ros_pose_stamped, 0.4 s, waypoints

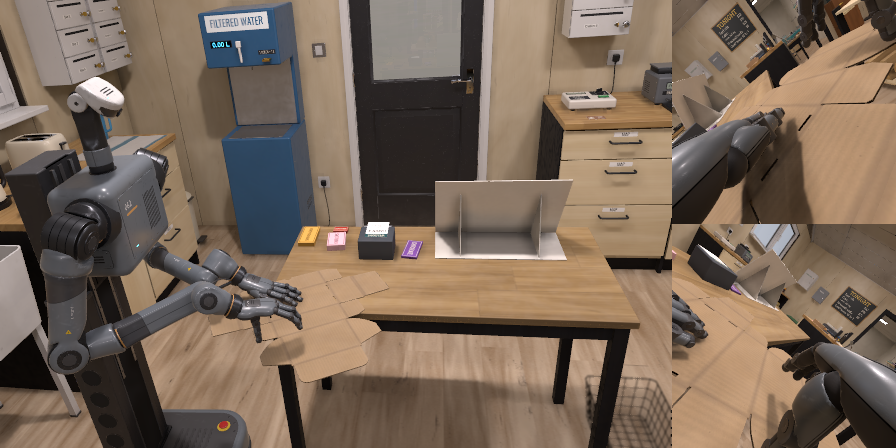R 468 -87 848, 32 9 -94, 90 28 34, 96, tips 17 -13 122, 29 106 123, 6 107 125, -18 107 121. L 395 98 771, 20 -1 -98, -98 4 -20, 28, tips 58 -104 74, 33 -143 96, 6 -154 101, -22 -145 94. Base. Camera 806 -1220 1725, -12 89 -44, 99 9 -8
right_pose: {position: {x: 0.4679, y: -0.0872, z: 0.8476}, orientation: {x: 0.583, y: 0.794, z: 0.134, w: 0.105}}
right_gripper: {position: 0.0960}
right_thumb: {thumb_x: 0.0168, thumb_y: -0.0127, thumb_z: 0.1219}
right_index: {index_x: 0.0291, index_y: 0.1060, index_z: 0.1235}
right_middle: {middle_x: 0.0056, middle_y: 0.1070, middle_z: 0.1246}
right_ring: {ring_x: -0.0180, ring_y: 0.1068, ring_z: 0.1211}
left_pose: {position: {x: 0.3949, y: 0.0978, z: 0.7705}, orientation: {x: -0.691, y: 0.716, z: -0.071, w: 0.070}}
left_gripper: {position: 0.0280}
left_thumb: {thumb_x: 0.0582, thumb_y: -0.1035, thumb_z: 0.0735}
left_index: {index_x: 0.0333, index_y: -0.1426, index_z: 0.0961}
left_middle: {middle_x: 0.0056, middle_y: -0.1535, middle_z: 0.1006}
left_ring: {ring_x: -0.0220, ring_y: -0.1452, ring_z: 0.0939}
base: {forward: 0.0000, left: 0.0000, turn_left: 0.000}

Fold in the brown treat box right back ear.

right_pose: {position: {x: 0.4729, y: -0.0867, z: 0.8126}, orientation: {x: 0.584, y: 0.794, z: 0.134, w: 0.105}}
right_index: {index_x: 0.0291, index_y: 0.1059, index_z: 0.1235}
left_pose: {position: {x: 0.3928, y: 0.0996, z: 0.7665}, orientation: {x: -0.695, y: 0.715, z: -0.055, w: 0.054}}
left_gripper: {position: 0.0135}
left_thumb: {thumb_x: 0.0584, thumb_y: -0.1033, thumb_z: 0.0741}
left_index: {index_x: 0.0333, index_y: -0.1422, index_z: 0.0963}
left_middle: {middle_x: 0.0056, middle_y: -0.1384, middle_z: 0.1137}
left_ring: {ring_x: -0.0220, ring_y: -0.1442, ring_z: 0.0966}
base: {forward: -0.0002, left: 0.0000, turn_left: 0.001}
